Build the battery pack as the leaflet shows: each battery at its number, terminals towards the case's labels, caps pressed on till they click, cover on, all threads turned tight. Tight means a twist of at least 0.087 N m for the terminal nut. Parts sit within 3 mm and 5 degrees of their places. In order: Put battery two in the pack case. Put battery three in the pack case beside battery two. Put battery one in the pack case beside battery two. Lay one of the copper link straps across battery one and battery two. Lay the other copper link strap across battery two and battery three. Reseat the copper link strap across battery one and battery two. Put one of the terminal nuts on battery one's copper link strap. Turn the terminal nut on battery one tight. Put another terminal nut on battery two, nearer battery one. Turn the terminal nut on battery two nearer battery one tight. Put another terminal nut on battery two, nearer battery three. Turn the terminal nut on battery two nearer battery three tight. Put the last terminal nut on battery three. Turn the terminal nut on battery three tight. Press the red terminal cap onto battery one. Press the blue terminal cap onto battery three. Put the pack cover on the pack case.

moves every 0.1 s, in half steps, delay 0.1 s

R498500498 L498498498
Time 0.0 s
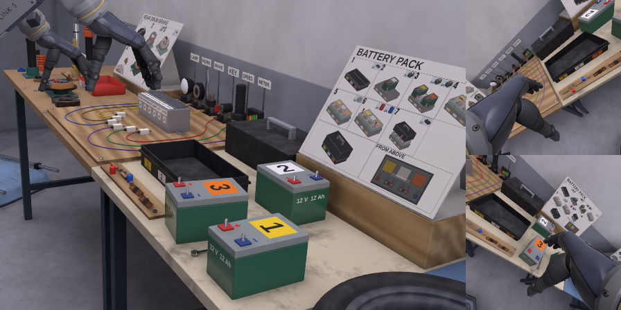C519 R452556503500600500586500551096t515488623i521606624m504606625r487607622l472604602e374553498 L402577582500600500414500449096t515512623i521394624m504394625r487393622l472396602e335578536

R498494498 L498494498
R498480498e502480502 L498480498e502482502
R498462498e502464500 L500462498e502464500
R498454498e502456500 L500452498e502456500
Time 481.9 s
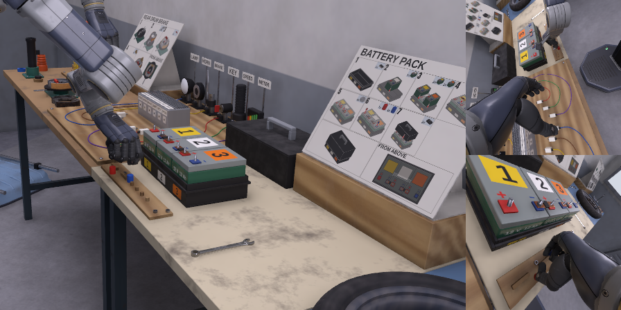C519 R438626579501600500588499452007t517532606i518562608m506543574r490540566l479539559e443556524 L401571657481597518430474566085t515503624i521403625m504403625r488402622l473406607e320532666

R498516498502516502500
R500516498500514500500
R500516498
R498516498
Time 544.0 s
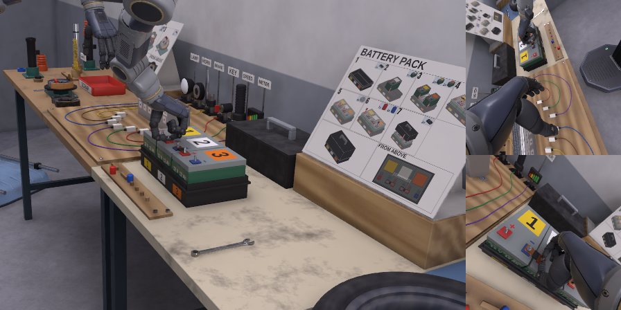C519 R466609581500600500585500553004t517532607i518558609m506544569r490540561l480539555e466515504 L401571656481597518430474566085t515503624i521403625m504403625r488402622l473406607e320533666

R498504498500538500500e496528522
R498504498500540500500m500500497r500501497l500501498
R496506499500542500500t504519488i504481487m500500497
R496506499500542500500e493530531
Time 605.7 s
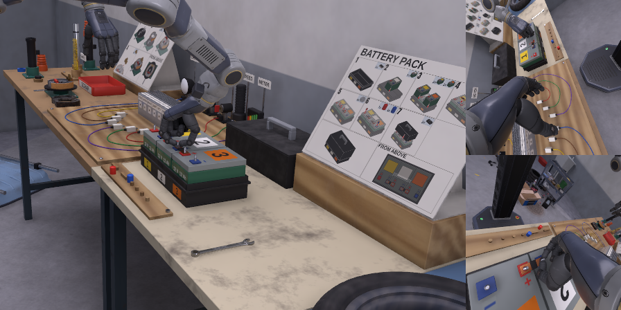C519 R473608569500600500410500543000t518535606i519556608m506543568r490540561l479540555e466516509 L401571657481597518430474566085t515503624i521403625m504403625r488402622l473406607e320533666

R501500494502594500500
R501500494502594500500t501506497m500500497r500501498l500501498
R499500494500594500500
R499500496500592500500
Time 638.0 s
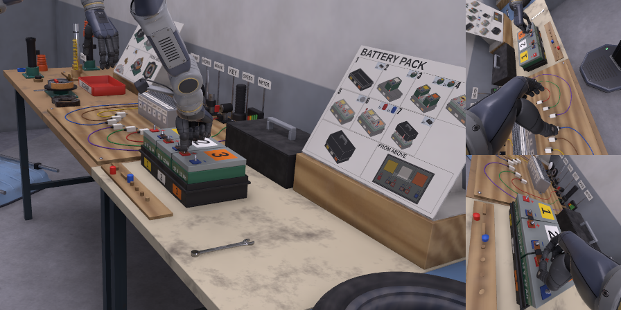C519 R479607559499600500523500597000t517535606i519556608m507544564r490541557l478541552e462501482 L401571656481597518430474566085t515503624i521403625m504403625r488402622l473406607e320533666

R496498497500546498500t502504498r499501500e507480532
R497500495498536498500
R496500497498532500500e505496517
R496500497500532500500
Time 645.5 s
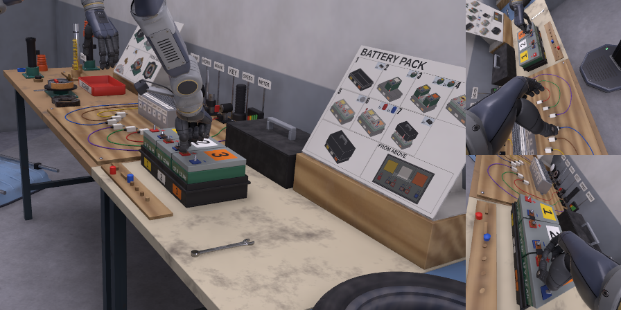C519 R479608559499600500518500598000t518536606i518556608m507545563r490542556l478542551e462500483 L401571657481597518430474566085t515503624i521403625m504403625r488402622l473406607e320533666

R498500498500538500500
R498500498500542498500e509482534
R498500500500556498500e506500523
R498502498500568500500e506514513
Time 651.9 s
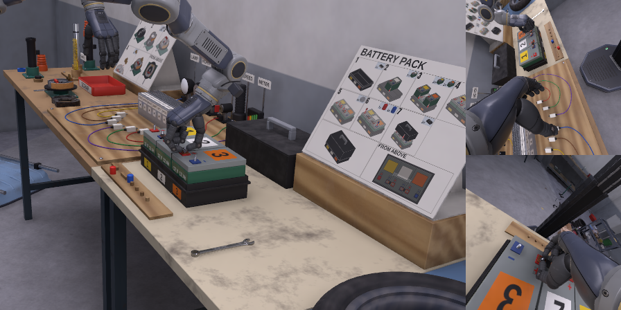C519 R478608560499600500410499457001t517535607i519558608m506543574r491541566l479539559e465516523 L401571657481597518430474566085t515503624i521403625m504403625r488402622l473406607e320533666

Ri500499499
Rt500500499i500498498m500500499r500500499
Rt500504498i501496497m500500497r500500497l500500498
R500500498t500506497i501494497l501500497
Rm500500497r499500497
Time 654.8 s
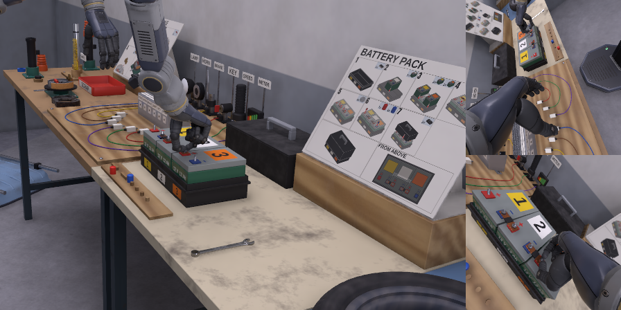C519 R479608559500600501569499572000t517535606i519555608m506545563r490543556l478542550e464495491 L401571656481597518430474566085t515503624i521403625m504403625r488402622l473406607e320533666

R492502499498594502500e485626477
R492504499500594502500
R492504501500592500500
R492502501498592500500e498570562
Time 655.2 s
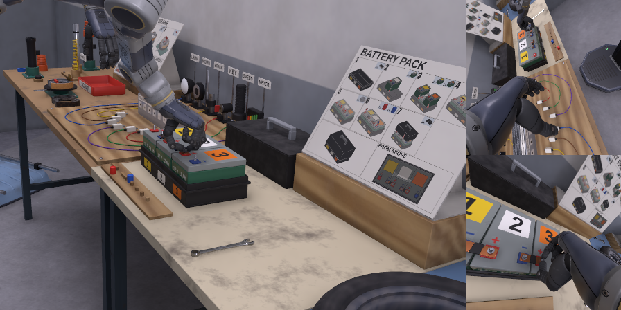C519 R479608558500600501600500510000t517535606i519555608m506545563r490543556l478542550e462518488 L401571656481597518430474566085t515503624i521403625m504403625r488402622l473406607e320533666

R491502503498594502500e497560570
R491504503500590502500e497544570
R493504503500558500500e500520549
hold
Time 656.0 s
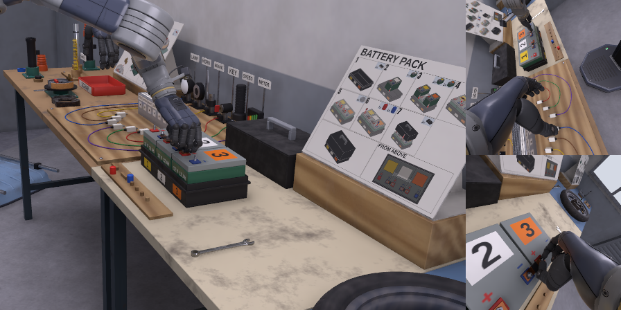C519 R478608558500600500577500436000t517535606i519555608m506545563r490543556l478542550e462531503 L401571656481597518430474566085t515503624i521403625m504403625r488402622l473406607e320533666

Rt501504499i501494497
Rt500501500i500498499
Rt500499500i500501500
Rt500498500i500502500
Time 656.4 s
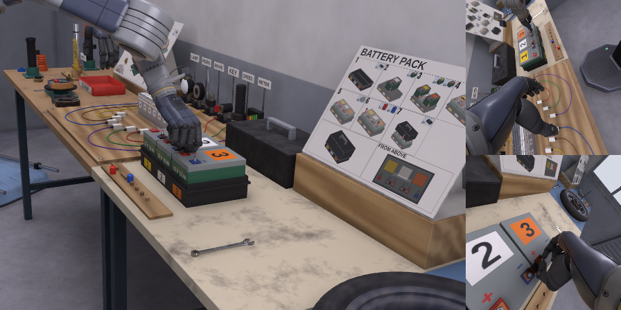C519 R478608558500600500576500436000t517535606i519556608m506545563r490543556l478542550e462531503 L401571657481597518430474566085t515503624i521403625m504403625r488402622l473406607e320533666

Rt500496501i500503500
Rt500495501i500504500
R498500500t500498500
Ri499503500
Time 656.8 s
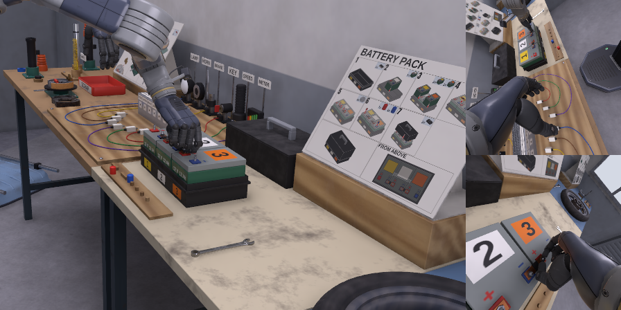C519 R478608558499600500577500436006t517532606i519559608m506545563r490543556l478542550e462531503 L401571657481597518430474566085t515503624i521403625m504403625r488402622l473406607e320533666

R498498498500496498500
R500494498500462498500i499502500m500499504r500498502l500499501
R502492498500424500500m500498507r500497504l501498505e508456449
R502490498502404500500m500498508r500498506l501498504e508436438
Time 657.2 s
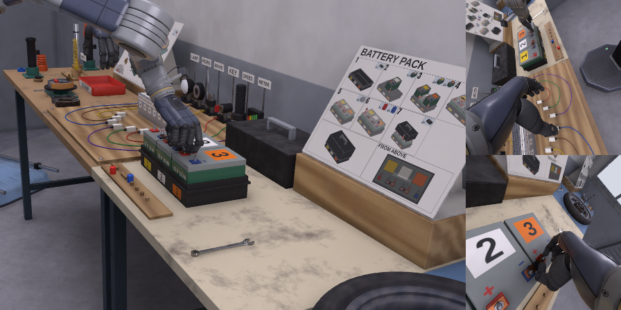C519 R478608559500600500584500446007t517531606i518562608m506545564r490542556l478542551e462529501 L401571657481597518430474566085t515503624i521403625m504403625r488402622l473406607e320533666

R501492496502400500500m500500506l501499506e503430434
R500496498500398500500m500500504r500500502e498428439
R500498500500398500500r500500502l500499504e490438438
R500498500502398500500m500500502r500500502l500500502e485446443 Le499492504
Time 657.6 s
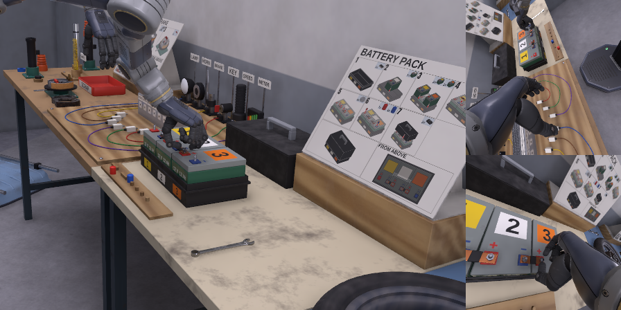C519 R478607559500600499599500517007t517531606i518563608m506543572r490540562l479540557e463515488 L401571656481597518430474566085t515503624i521403625m504403625r488402622l473406607e320533666

R500498500502400500500
R502498500502400500500r500500502
R502498502502398500500r500500502l501500501
R501496504502398500500
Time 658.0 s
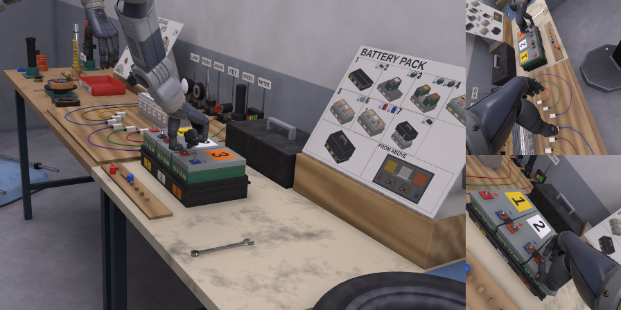C519 R478607559500600499559500581007t517531606i518563608m506543574r490540564l478539559e462501482 L401571656481597518430474566085t515503624i521403625m504403625r488402622l473406607e320532666

R501496504502398500500e516468563
R499496504502398502500e513506545
R498498502500400502500e509542520
R496500499500400500500e509566518
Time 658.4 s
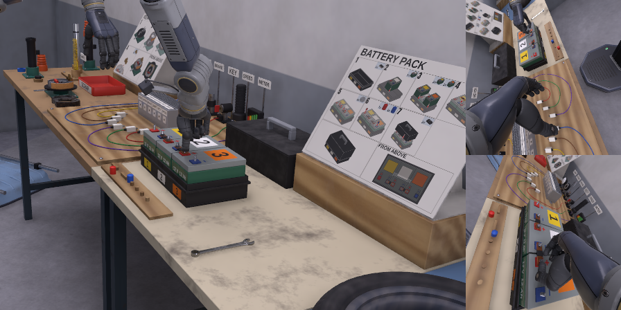C519 R478606560500600501484499599007t517531606i518563608m506543574r490540566l479539560e465494493 L401571657481597518430474566085t515503624i521403625m504403625r488402622l473406607e320532666

R498500498500400500500e508576526 Le502502500
R498498500500400500500e507580544
R496500499498400500500e505566566
R494502501498400500500
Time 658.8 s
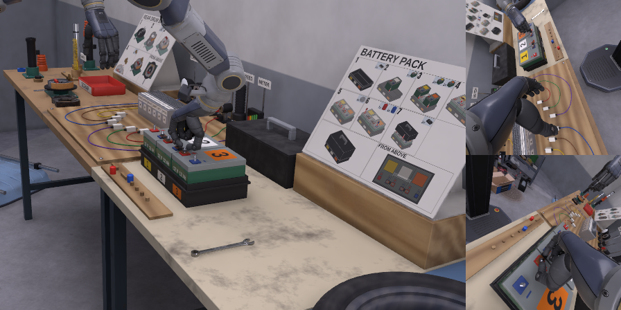C519 R478607560500600501420500560007t517531606i518563608m506543574r490540566l479539560e466509498 L401571656481597518430474566085t515503624i521403625m504403625r488402622l473406607e320532666

R495504503500400500500
R495506503500398500500
R494506501500402500500e493522582
R494504501500438500500
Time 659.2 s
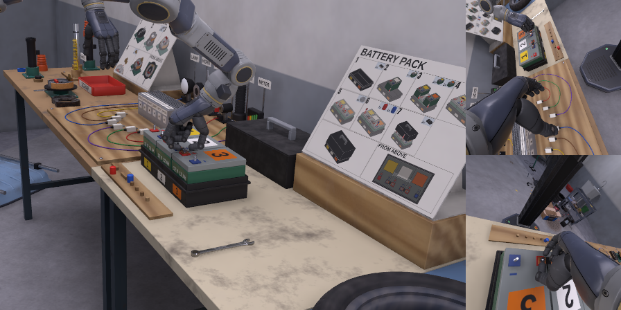C519 R478608559500600500401500488007t517531606i518563608m506543574r490540566l479539560e466514517 L401571657481597518430474566085t515503624i521403625m504403625r488402622l473406607e320532666

R496500501500478500500
hold
hold
R498500500500500500500t500503501i500496500
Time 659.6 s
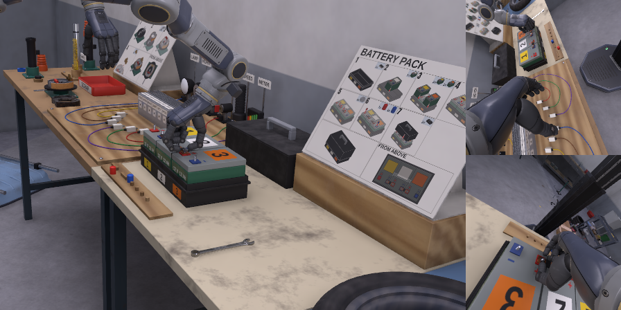C519 R477608560500600500408500461007t517531606i518563608m506543574r490540566l479539560e465516522 L401571657481597518430474566085t515503624i521403625m504403625r488402622l473406607e320532666

R498500500t500504501i501494500
hold
Rt500503500i501494500
Rt500497500i501494500
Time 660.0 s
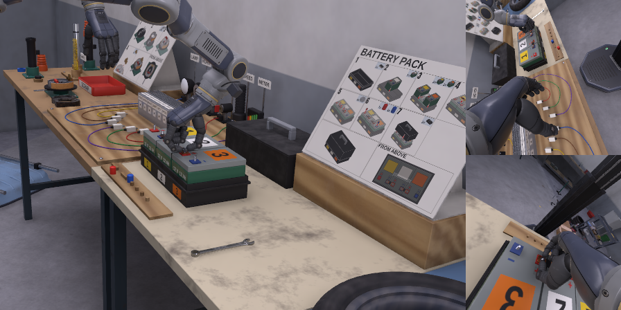C519 R477608560500600500408500461001t517534607i518558608m506543574r490540566l479539560e465516522 L401571657481597518430474566085t515503624i521403625m504403625r488402622l473406607e320532666

Ri500497499
Rt500500499i500498498l500500499
Rt501504498i501496497m500500497r500500498l500500498
Rt501507497i501495496r500500497l500500497
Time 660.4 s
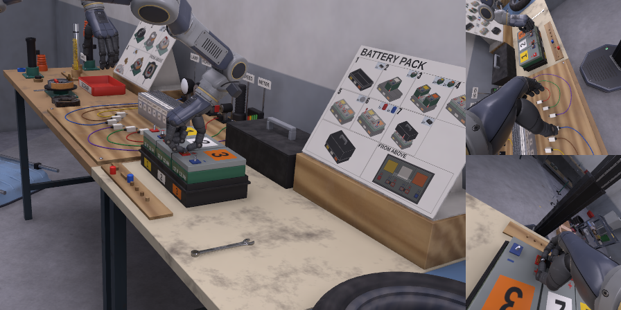C519 R477608560500600500408500461002t517532607i519555608m506543574r490540566l479539560e465516522 L401571657481597518430474566085t515503624i521403625m504403625r488402622l473406607e320532666

Rt501505497m500500497
R500500498500504500500t500506498i501493496m500500497r500500497l501500497
R500500498500536500500t500505498m500500497r500500497
R500500498500572500500m500500497l501501498
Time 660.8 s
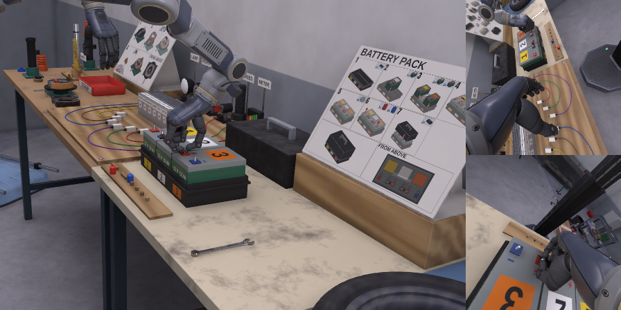C519 R477608560500600500408499462000t518535605i519556608m506543570r490540563l479539557e465516522 L401571657481597518430474566085t515503624i521403625m504403625r488402622l473406607e320532666

R500500498500590500500m500500497r500500497l500500498
R500500498500594500500
R500500498500592500500m500500497r500501497l500500498
R501500496500592500500
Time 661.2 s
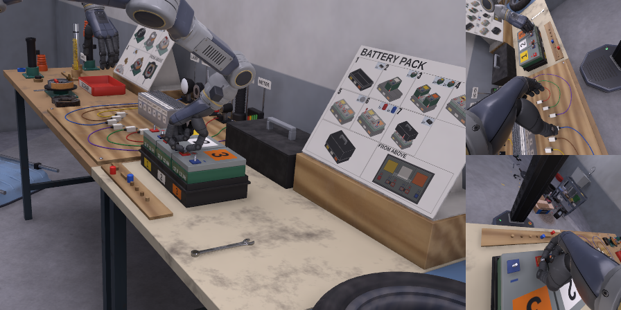C519 R478608560500600499403500523000t517535606i519555608m506543567r491540559l479540554e466517507 L401571657481597518430474566085t515503624i521403625m504403625r488402622l473406607e320532666

R501500496502594500500
R501500496502594500500m500501498r499501499l500501499
R499500496500592500500e481474430
R499500496500592500500
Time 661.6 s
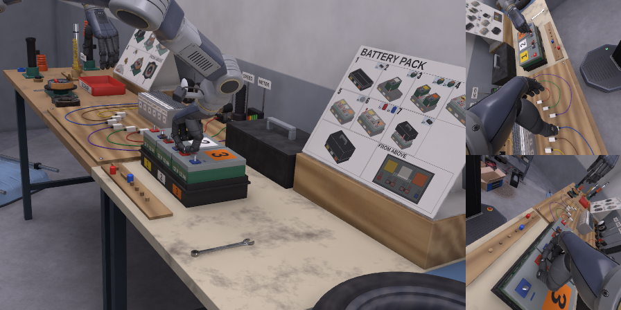C519 R479608560500600500441500580000t517535606i519555608m507544564r490541557l479540552e463515487 L401571657481597518430474566085t515503624i521403625m504403625r488402622l473406607e320532666

R497500495500594500500m500501499r500501499l500501499
R496500497500592500500
R494500497500572500500
R494500497500552500500
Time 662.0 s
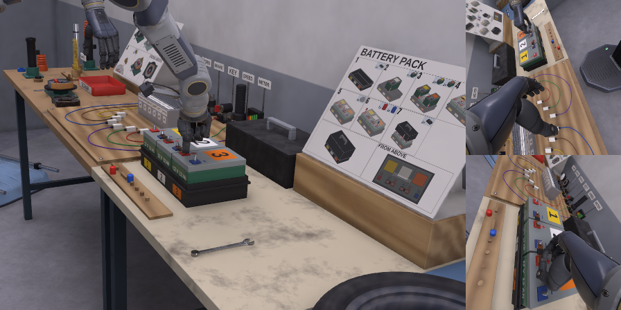C519 R479608559499600500506501600000t517535606i519555608m506545563r490542556l478542551e461504480 L401571656481597518430474566085t515503624i521403625m504403625r488402622l473406607e320532666

R494500499500542500500
R494500499500538500500e511468542
R494500501500544500500e509484534
R496500499500566498500e507506521
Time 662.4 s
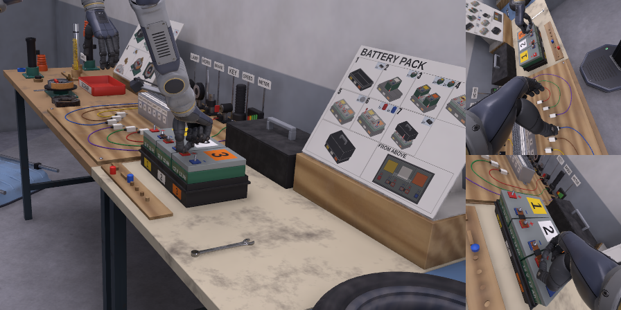C519 R479608559499600500541500591000t517535606i519555608m506545563r490542556l478542551e464494489 L401571656481597518430474566085t515503624i521403625m504403625r488402622l473406607e320532666

R494500499500584500500e504536503
R494502499498590500500e499576484
R492504499498592502500e489614470
R492504499498592502500e488616496
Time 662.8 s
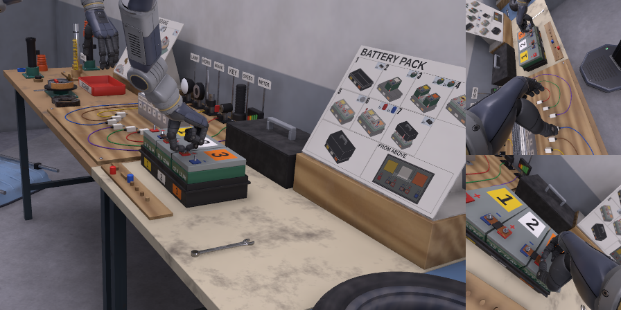C519 R479608559501600501584499554001t517534606i519555608m506545562r490542556l478542551e464502488 L401571656481597518430474566085t515503624i521403625m504403625r488402622l473406607e320532666

R492504501498592502500e496592536
R492502501500592502500e499574557
R491502503500592500500e498566562
R491504503498592500500e495560568
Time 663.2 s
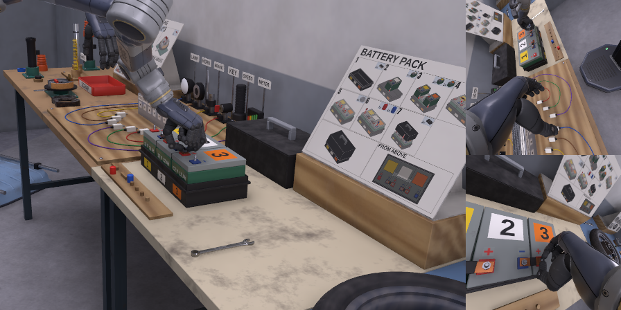C519 R479608558500600500599500486000t517535606i519555608m506545562r490542556l478542551e462522492 L401571656481597518430474566085t515503624i521403625m504403625r488402622l473406607e320532666

R491504503500582502500e498538564
R493502503500546502500
hold
R495502503500500500500
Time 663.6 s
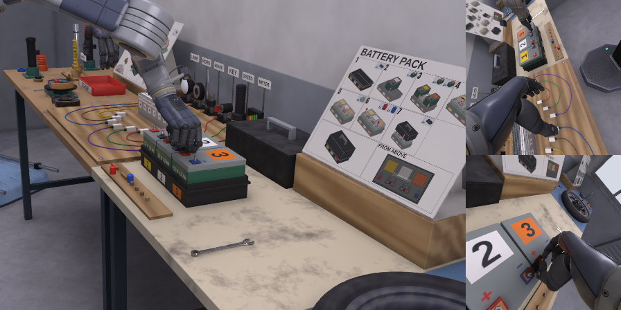C519 R478608558500600500577500436000t517535606i519555608m506545562r490542556l478542551e462530503 L401571657481597518430474566085t515503624i521403625m504403625r488402622l473406607e320532666

hold
Rt501503499i501495498r500501500
Rt500501500i500499500r500501500
Rt500499500i500501500r500499500
Rt500497501i500503500r500499500
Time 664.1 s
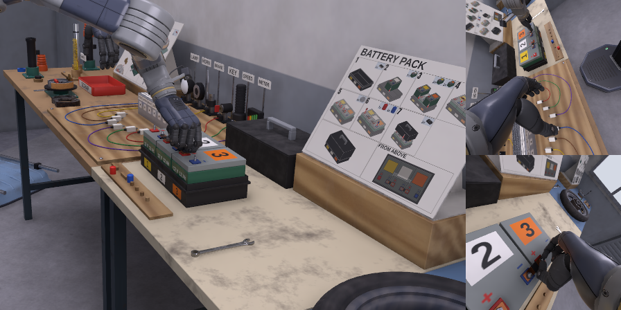C519 R478608558500600500577500436000t517535606i519556608m506545562r490543556l478542551e462530503 L401571656481597518430474566085t515503624i521403625m504403625r488402622l473406607e320532666

Rt500495500i500504499
R496502499500500500500t500495500i499506500m500500501r500500501l500500501
R498500500t500498500i499506500m500499505r500500503l501498503
Ri499504500m500498507r500499504l501498505
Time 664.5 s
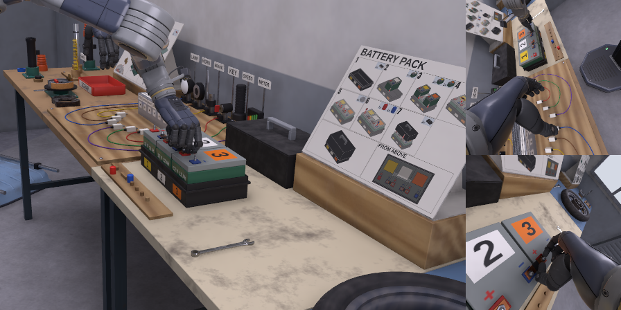C519 R477609558500600500577500436008t517530606i518561608m506545563r490542557l478542552e462531503 L401571657481597518430474566085t515503624i521403625m504403625r488402622l473406607e320532666

R500498498500488500500t501501501i500501500m500498508r500499507l500499503
R502494498500450500500m500500506l500500502
R503490496500416500500i500499500m500500505r500499504l500500502e509448447
R501490496502400500500r500500502e507430434
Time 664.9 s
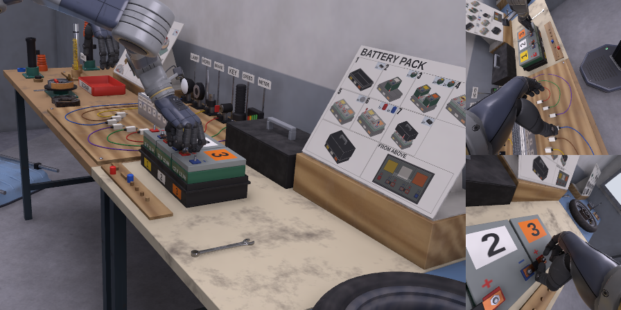C519 R478607559500600499594500466008t518531607i518563608m507543573r490540564l478540556e463525497 L401571657481597518430474566085t515503624i521403625m504403625r488402622l473406607e320532666

R500492498502398500500r500500502l500500502e502424436
R500496500502398500500l500500502e496428440
R498498500502398500500e486442437
R498500500502398500500
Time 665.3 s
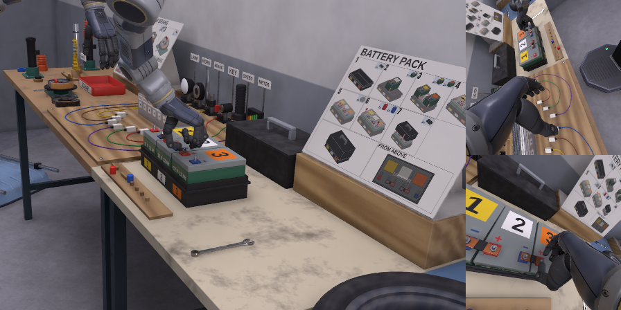C519 R478607559500600499594501533007t518531607i518563608m507543574r490540566l478540558e463513487 L401571656481597518430474566085t515503624i521403625m504403625r488402622l473406607e320532666

R500498500502398500500
R502498502502398500500l501499501
R501498504502398500500
R501496504502398500500
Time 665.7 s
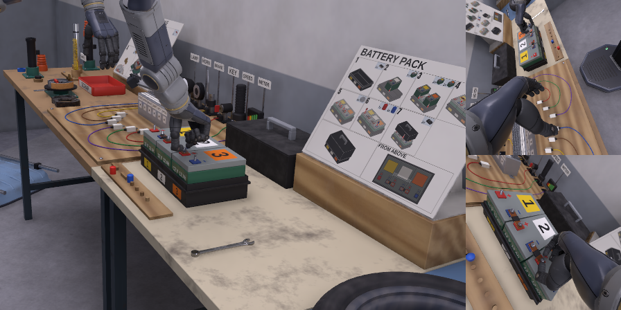C519 R478607559500600499535501594007t518531607i518563608m507543574r490540566l479539560e463495486 L401571656481597518430474566085t515503624i521403625m504403625r488402622l473406607e320532666

R501496504502398500500e513490547
R499496504502398500500e510528526
R496498499500398502500e509556518
R496500499500398502500e507576519 Le504500501
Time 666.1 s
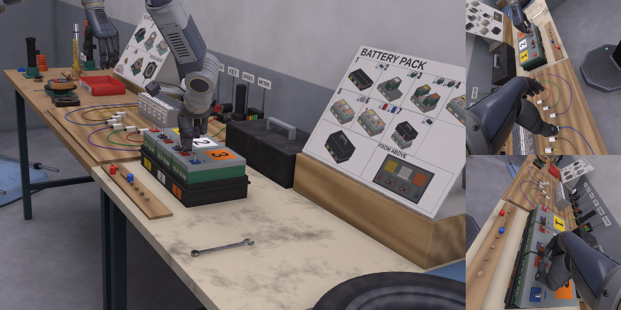C519 R478606560500600501468500595007t518531607i518563608m507543574r490540566l479539560e465495492 L401571657481597518430474566085t515503624i521403625m504403625r488402622l473406607e320532666

R498500500500400500500e505584529
R498500500498400500500e505568556
R498502502498400500500
R495502503500400500500
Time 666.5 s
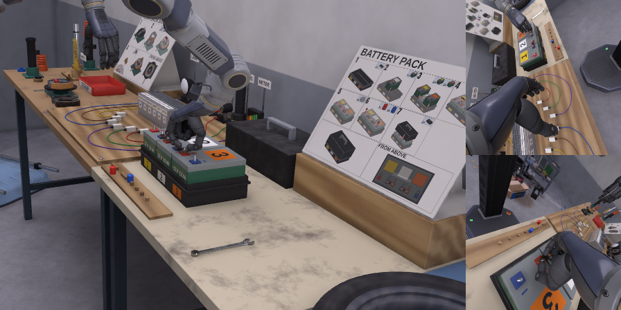C519 R478607559500600500411500545007t518531607i518563608m507543574r490540566l479539560e466511499 L401571656481597518430474566085t515503624i521403625m504403625r488402622l473406607e320532666

R495504503500398500500e498524599
R495506503500398500500
R493506503500412500500
R496504501500450500500
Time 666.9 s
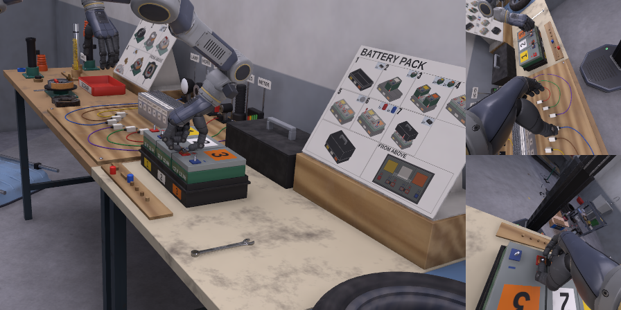C519 R478608560500600500404500471007t518531607i518563608m507543574r490540566l479539560e466515518 L401571657481597518430474566085t515503624i521403625m504403625r488402622l473406607e320532666

R498500500500484500500
hold
hold
Rt500505500i501495500
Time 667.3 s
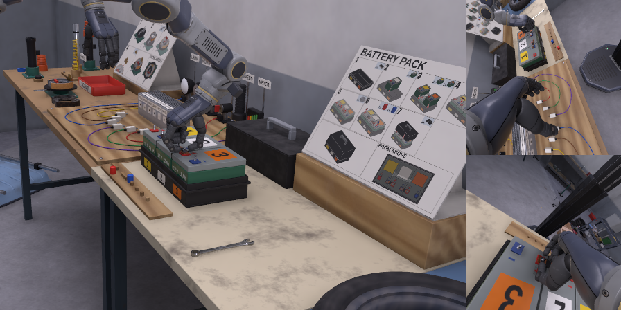C519 R478608559500600500409500458007t518531607i518563608m507543574r490540566l479539560e465515523 L401571657481597518430474566085t515503624i521403625m504403625r488402622l473406607e320532666

hold
Ri501495500
Ri501495500
Rt499496500i500495500
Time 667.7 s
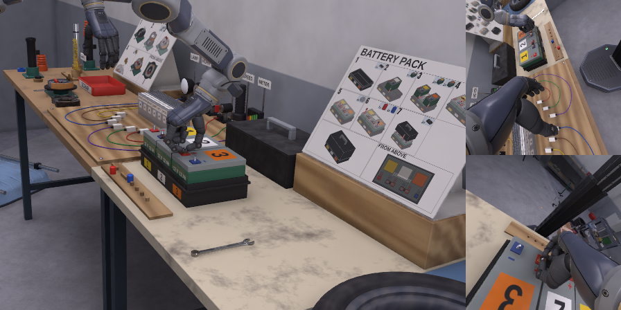C519 R478608560500600500409500458000t518535607i519558608m507543574r490540566l479539560e465515523 L401571657481597518430474566085t515503624i521403625m504403625r488402622l473406607e320532666

Rt500497499i500499499
Rt500500498i500498498m500500499r500500499l500500499
Rt501503498i501497498m500500497r500500497l500500498
Rl500500497
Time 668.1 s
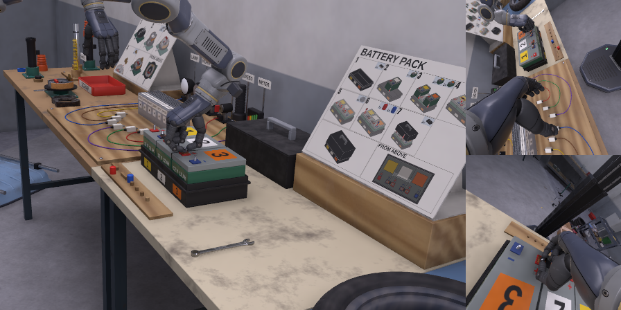C519 R477608560500600500409500458000t518535605i519556608m507543573r490540565l479539559e465515523 L401571657481597518430474566085t515503624i521403625m504403625r488402622l473406607e320532666

Rt500503499i500496498m500500497r500500497
Rt500504499i500495498m500500497r500500497l501500497
Rt500505498i501494497m500500497
R500500498500512500500t500506498i501493497m500500497r500500497l501501498
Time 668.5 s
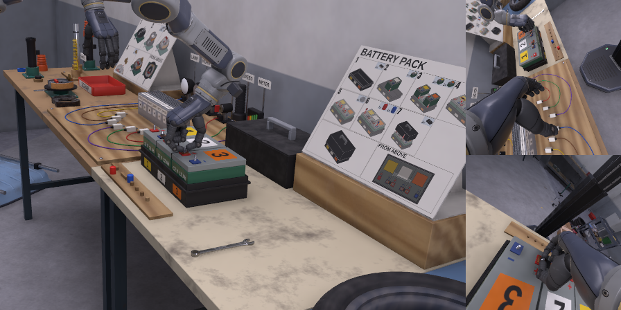C519 R477608560500600500409500458000t518535606i519556608m507543570r491540562l479539556e465515523 L401571657481597518430474566085t515503624i521403625m504403625r488402622l473406607e320532666

R500502500500548500500m500500497r500500497l500501498
R500502500500580500500m500500497l500500498
R500502498500592500500m500500497r499501497l500500498
R500502498500594500500m500500497l500501498
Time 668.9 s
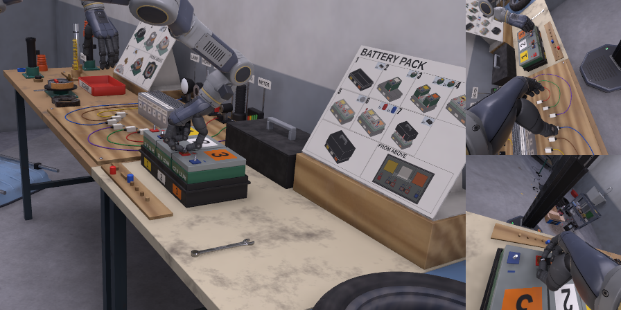C519 R478608560500600500400500499000t517535606i519556608m507543566r491540559l479540553e466516516 L401571657481597518430474566085t515503624i521403625m504403625r488402622l473406607e320532666

R500502498500594500500
R501502496500594500500
R501502496500594500500m500502499r500501499l500501499
R501502496500594500500
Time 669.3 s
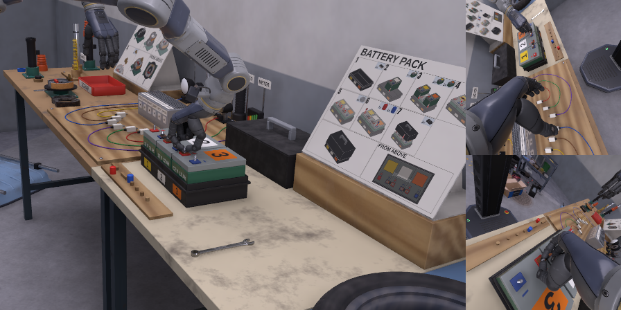C519 R478608560500600499423501564000t517535606i519556608m507543563r490541557l479541552e465515497 L401571657481597518430474566085t515503624i521403625m504403625r488402622l473406607e320532666

R499502496502594500500
R499502496502594500500t501506497r500502499
R497502495500594500500
R497502495500586500500
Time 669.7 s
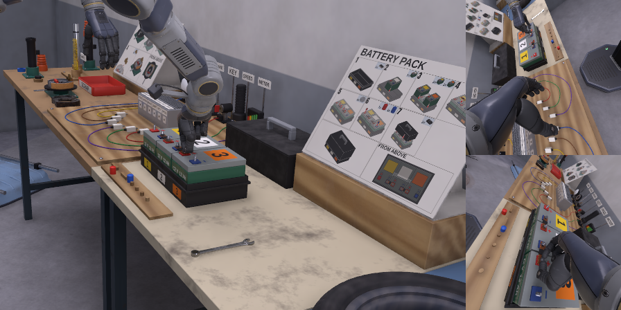C519 R479608560500600500483500599000t517535606i519556608m507545563r490543556l478541551e461510481 L401571656481597518430474566085t515503624i521403625m504403625r488402622l473406607e320532666

R495502495500562500500
R494502497500540500500
R494502497500532500500
R494502497500530500500
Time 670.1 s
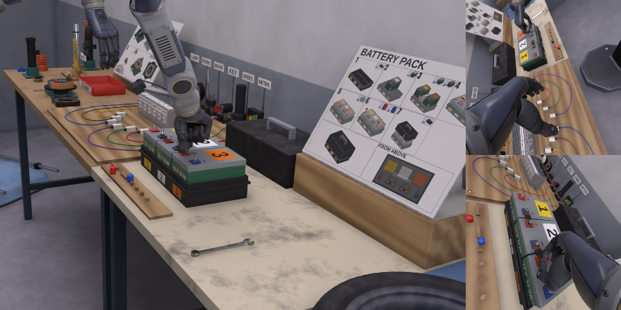C519 R479608559500600500526500597000t517535606i519555608m507545563r490543556l478541551e462499484 L401571657481597518430474566085t515503624i521403625m504403625r488402622l473406607e320532666

R494502499500528500500
R494500499500532500500e506488525
R496500499502554500500e505500517
R494500499500578500500e506522513
